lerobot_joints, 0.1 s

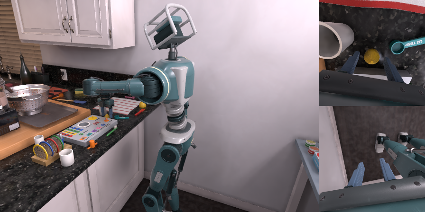R joints 2 27 -113 24 29 19 -113, 3 -334 478, -8 26 -96, -21 94 28, 40. L joints 85 12 -103 79 -92 75 -30, 483 15 939, -1 -1 -100, -99 12 1, 62. Torso joints 485. Base. Camera -352 1055 1529, 36 -86 -37, -92 -40 2
{"right_j1.pos": 1.8, "right_j2.pos": 26.5, "right_j3.pos": -113.1, "right_j4.pos": 24.5, "right_j5.pos": 29.2, "right_j6.pos": 19.4, "right_j7.pos": -112.5, "right_grip.pos": 37, "left_j1.pos": 84.7, "left_j2.pos": 12.2, "left_j3.pos": -103.5, "left_j4.pos": 78.7, "left_j5.pos": -91.8, "left_j6.pos": 74.5, "left_j7.pos": -29.5, "left_grip.pos": 57, "t1.pos": 485.2, "forward.pos": 0.0, "left.pos": 0.0, "turn_left.pos": 0.0}

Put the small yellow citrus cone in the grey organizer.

{"right_j1.pos": 1.8, "right_j2.pos": 26.5, "right_j3.pos": -113.1, "right_j4.pos": 24.4, "right_j5.pos": 29.2, "right_j6.pos": 19.4, "right_j7.pos": -112.5, "right_grip.pos": 37, "left_j1.pos": 84.0, "left_j2.pos": 11.9, "left_j3.pos": -103.8, "left_j4.pos": 78.2, "left_j5.pos": -92.3, "left_j6.pos": 73.8, "left_j7.pos": -29.6, "left_grip.pos": 57, "t1.pos": 485.2, "forward.pos": -0.2, "left.pos": 0.0, "turn_left.pos": 0.0}
